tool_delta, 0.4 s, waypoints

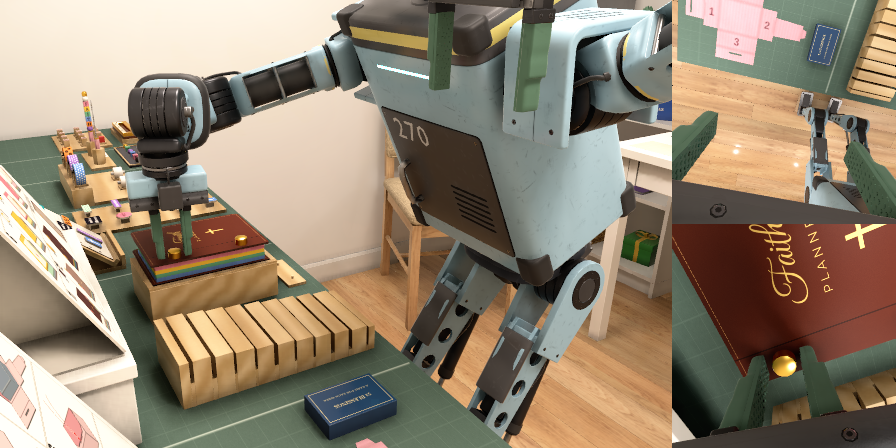R -249 396 881, 0 100 0, 94 0 35, 29. L 134 104 598, 0 100 0, -49 0 87, 110. Base. Camera 506, 0 38 93, 100 0 0

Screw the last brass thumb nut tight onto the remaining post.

R501500500500500438500 L499500499500500500500 B500500500
